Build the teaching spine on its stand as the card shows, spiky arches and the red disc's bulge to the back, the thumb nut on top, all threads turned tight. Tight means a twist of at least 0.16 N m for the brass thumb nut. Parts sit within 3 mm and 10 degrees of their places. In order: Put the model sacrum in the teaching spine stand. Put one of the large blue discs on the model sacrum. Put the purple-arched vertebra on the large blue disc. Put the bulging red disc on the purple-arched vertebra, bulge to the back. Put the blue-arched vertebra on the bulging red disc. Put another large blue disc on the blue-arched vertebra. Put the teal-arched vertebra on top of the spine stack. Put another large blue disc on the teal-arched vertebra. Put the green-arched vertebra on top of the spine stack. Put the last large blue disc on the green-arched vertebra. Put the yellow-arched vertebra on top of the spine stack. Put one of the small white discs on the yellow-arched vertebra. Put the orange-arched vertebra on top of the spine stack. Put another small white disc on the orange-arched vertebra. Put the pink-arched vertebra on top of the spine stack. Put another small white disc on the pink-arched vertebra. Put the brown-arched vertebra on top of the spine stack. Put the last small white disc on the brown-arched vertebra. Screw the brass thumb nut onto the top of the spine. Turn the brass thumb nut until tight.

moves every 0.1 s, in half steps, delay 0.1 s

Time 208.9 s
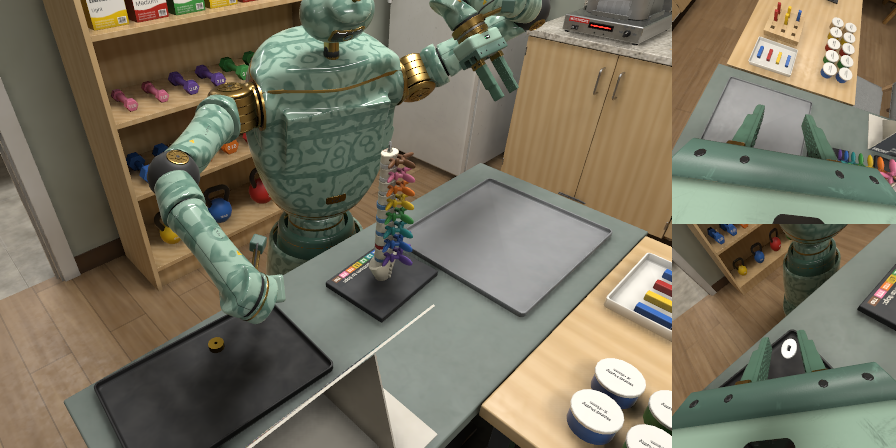C536 R457671434488564576599500516036e422615448 L583594493550573454432500426053e611569563

R496548507
R497546510
R499540511
R497530510
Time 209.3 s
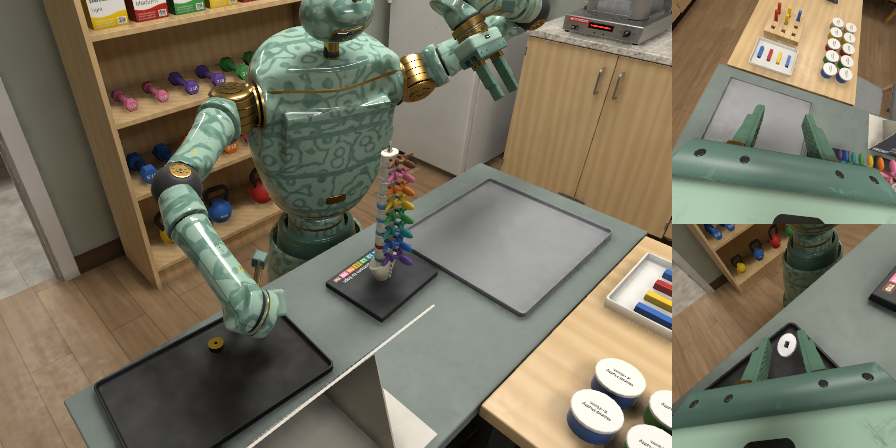C536 R457681435488564576599500516036e422622448 L583594493550573454432500426053e611569563

R498520508
R499510506
R500504504
hold
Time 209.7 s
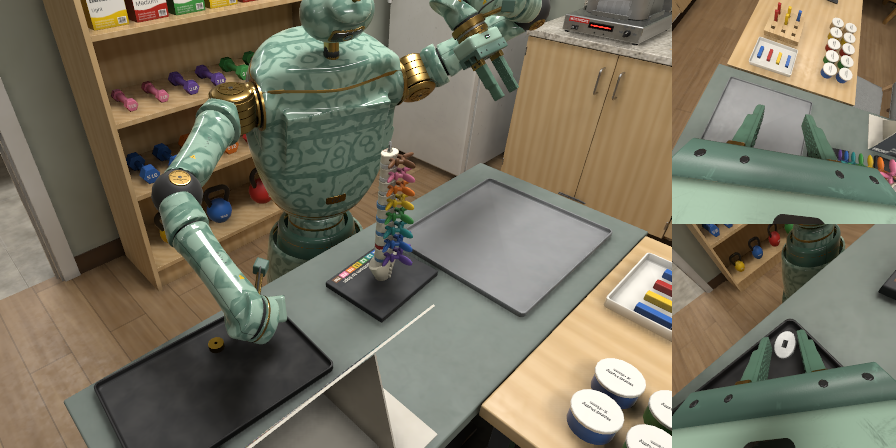C536 R456684436488564576599499516036e421624449 L583594493550573454432500426053e611569563

R499500502
R499500502499502502487
hold
R500498500500500500500
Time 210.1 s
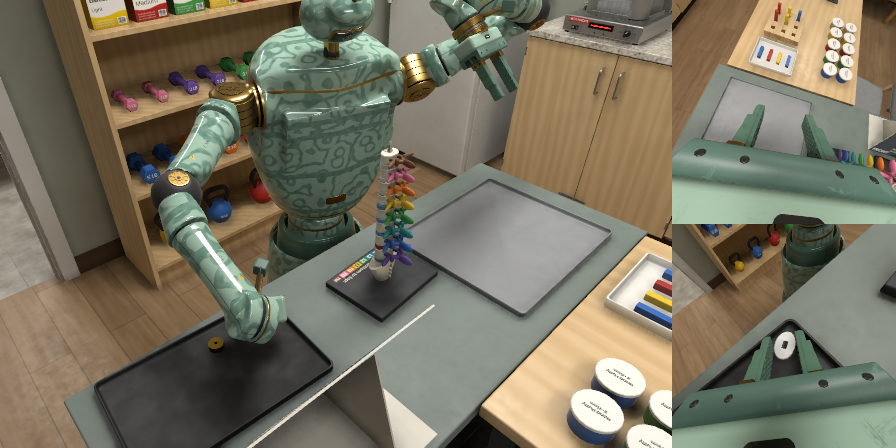C536 R456685437488564576599500516030e421624449 L583594493550573454432500426053e611569563

hold
hold
hold
R497484501498498499490
R496468500498496499500
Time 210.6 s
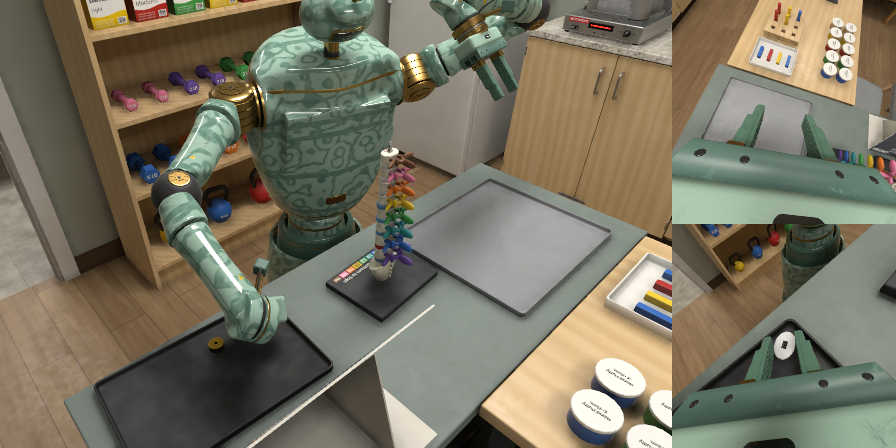C536 R456685437488564576599500516030e421623449 L583594493550573454432500426053e611569563

R487456495496488498500
R477454488494480499500 L499500502
R467458477490466497500
R456462467489454496500
